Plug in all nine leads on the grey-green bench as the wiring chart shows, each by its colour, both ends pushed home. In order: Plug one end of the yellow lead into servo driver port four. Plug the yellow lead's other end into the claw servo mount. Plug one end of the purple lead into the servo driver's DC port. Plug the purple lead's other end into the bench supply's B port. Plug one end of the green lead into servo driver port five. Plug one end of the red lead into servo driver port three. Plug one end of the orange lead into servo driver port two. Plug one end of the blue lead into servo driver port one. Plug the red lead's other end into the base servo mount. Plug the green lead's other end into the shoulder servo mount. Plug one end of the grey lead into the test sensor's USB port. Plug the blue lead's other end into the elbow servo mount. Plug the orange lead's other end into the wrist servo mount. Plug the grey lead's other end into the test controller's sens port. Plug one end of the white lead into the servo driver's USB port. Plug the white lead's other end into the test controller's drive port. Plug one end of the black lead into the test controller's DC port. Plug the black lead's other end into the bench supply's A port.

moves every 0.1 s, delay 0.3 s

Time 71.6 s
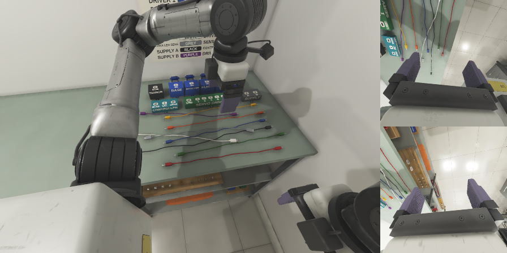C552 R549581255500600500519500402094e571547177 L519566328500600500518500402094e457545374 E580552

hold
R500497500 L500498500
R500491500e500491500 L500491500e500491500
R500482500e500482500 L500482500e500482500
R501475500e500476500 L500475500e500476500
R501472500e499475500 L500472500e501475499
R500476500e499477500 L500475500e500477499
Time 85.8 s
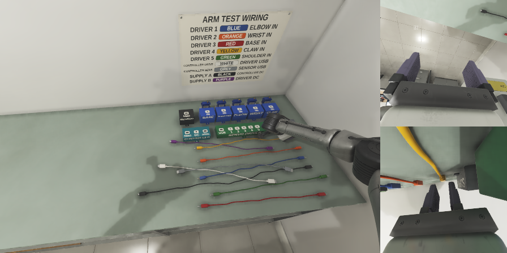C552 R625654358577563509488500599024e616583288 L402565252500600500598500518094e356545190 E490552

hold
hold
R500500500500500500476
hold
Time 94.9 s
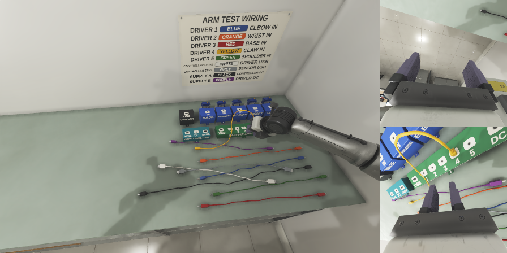C552 R567637352482590540592529476026e631585274 L402565252500600500598500518094e356545190 E490552

R470499492480519520500
R471499493480519521500
R471500492480519521500
R471500492480520521500
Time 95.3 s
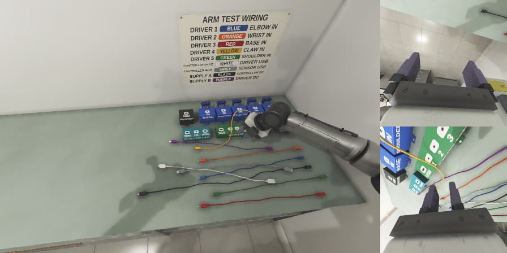C552 R554636348461590519567542438026e626588278 L402565252500600500598500518094e356545190 E490552

R470500493481520520500e495510501
R470500494481519520500
R471501495481519521500
R472503496481519520500
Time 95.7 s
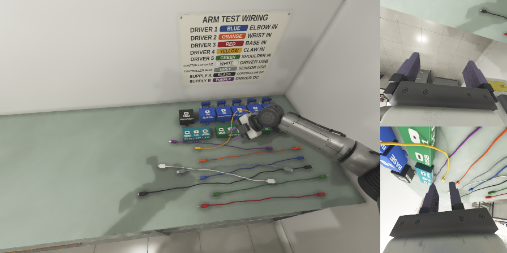C552 R544636345442581509538537415026e624592279 L402565252500600500598500518094e356545190 E490552

R472504496482517519500
R472506497485515516500
R473512498490510511500
R475516498495505505500
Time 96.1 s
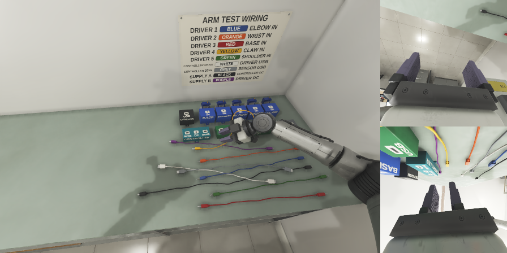C552 R532637343423564508504517402026e622598279 L402566252500600500598500518094e356545190 E490552

R482515499
R490511500
R496506501
R499503500
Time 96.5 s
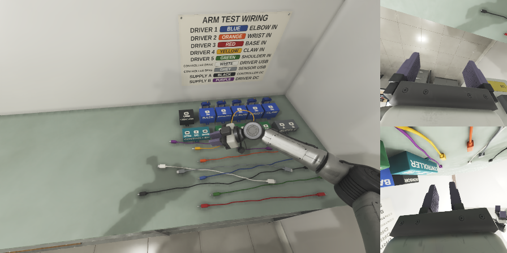C552 R520641342415552511487500401026e617605280 L402566252500600500598500518094e356545190 E490552

hold
hold
hold
R493500501500498501497
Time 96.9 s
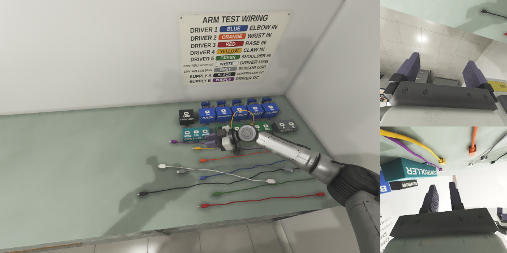C552 R517644342415552511487500401026e615607281 L402565252500600500598500518094e356545190 E490552

R484503502500494501500
R476512502500489500500
R474521501500486500500
R482526500500490500500e473514509
R493526500500495500500
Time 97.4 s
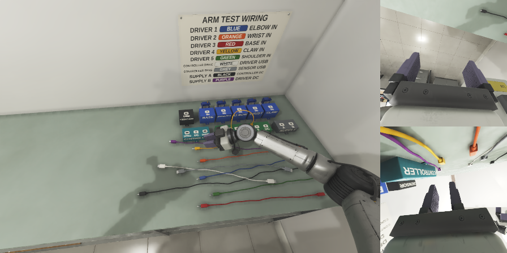C552 R515645342415551508491500400026e612608282 L402566252500600500598500518094e356545190 E490552

R501521500
R502514500
R500506500
R500503501
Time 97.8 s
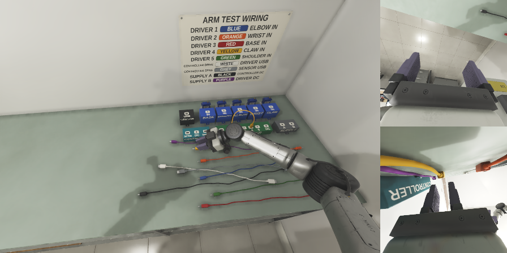C552 R507654342414551496505500400023e602614285 L402565252500600500598500518094e356545190 E490552

hold
R501500500
R501500500500500500477
hold
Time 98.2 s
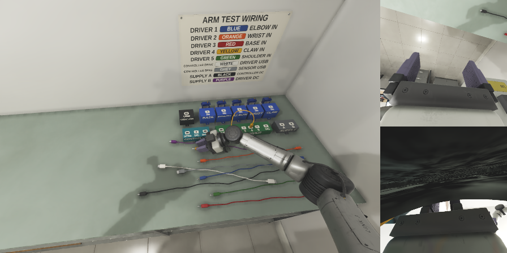C552 R508658342414551496505500400023e601616285 L402565252500600500598500518094e356545190 E490552

R500500500
hold
hold
hold
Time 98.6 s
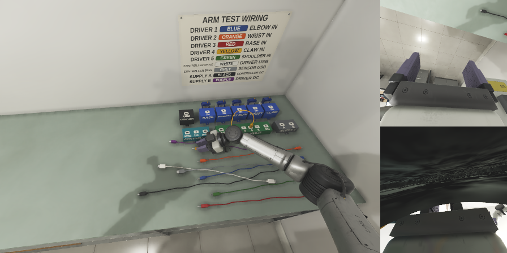C552 R508658342414551496505500400023e601616285 L402565252500600500598500518094e356545190 E490552

hold
hold
R500492500
R501481500
R506467499
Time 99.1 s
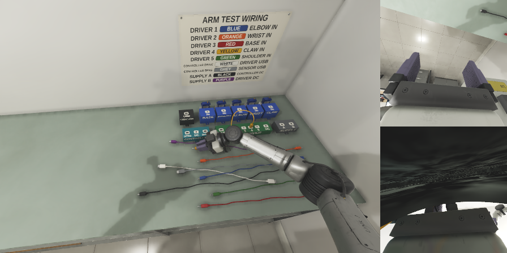C552 R508658342414551496505500400011e601616285 L402565252500600500598500518094e356545190 E490552

R515457497501499499500
R533458492504496496500
R551465488509491492500e541468488
R562476486514486488500e541468484
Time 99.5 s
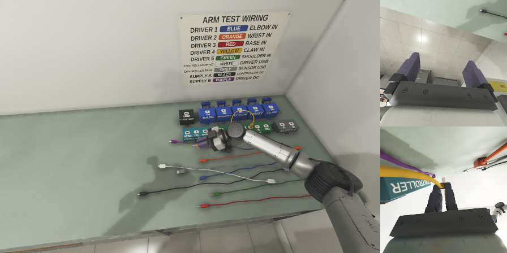C552 R509649342414552496505500400011e603613285 L402565252500600500598500518094e356545190 E490552

R566484487519481484500e537469482
R567491490521479482500e533471481
R568494492521479481500e530476479
R570497495521479481500e527479478
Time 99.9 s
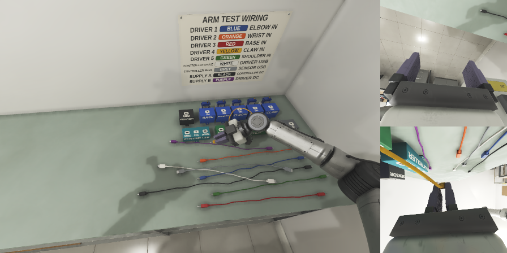C552 R530636337423563493520514403011e619600281 L402565252500600500598500518094e356545190 E490552

R571497499522478480500e525480477
R570498505522478480500e521482479
R569497511521479480500e518484480
R567496520521479481500
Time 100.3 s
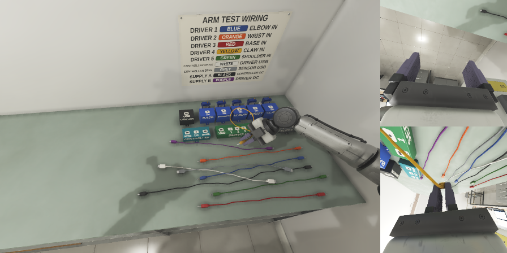C552 R558633335443582496552532421011e632590272 L402566252500600500598500518094e356545190 E490552

R563494529522479481500
R556491539522479481500
R548488549522479480500
R538486557522479480500
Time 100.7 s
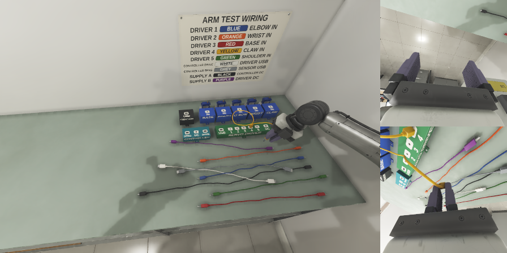C552 R586631341466594510581534452011e639584264 L402566252500600500598500518094e356545190 E490552

R530486563522479481500
R522487567521481482500e476500530
R518490568519483484500e470499535
R512499565513489489500
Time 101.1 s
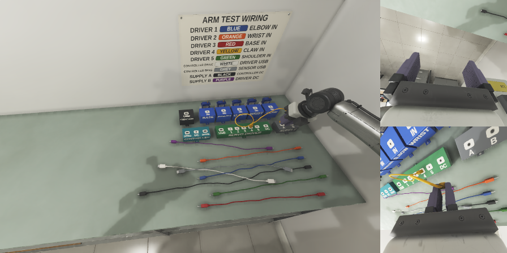C552 R604626361486594532597519488011e637582267 L402566252500600500598500518094e356545190 E490552

R509509557507494494500
R503519543
R501523529
R500521517
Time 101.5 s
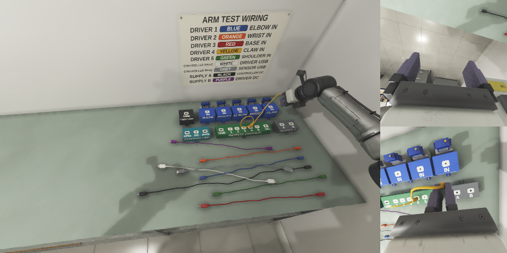C552 R611624387494587549599502510011e625583281 L402565252500600500598500518094e356545190 E490552

R499516509
R499509504
R499505502
hold
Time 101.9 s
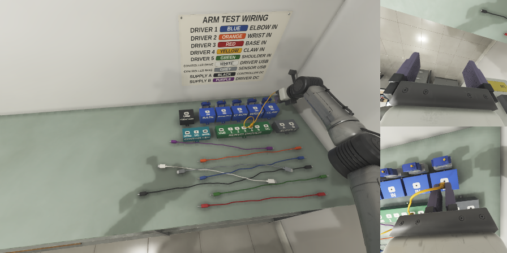C552 R612631398494586551599500511011e608586293 L402565252500600500598500518094e356545190 E490552

hold
hold
R500505500
R500509500
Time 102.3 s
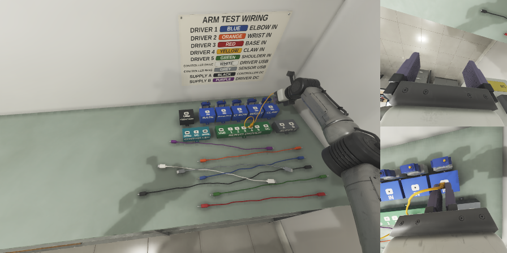C552 R612633399494586551599500511011e605586294 L402565252500600500598500518094e356545190 E490552

R499512499
R499511499
R500510500
R501509500
R500508500
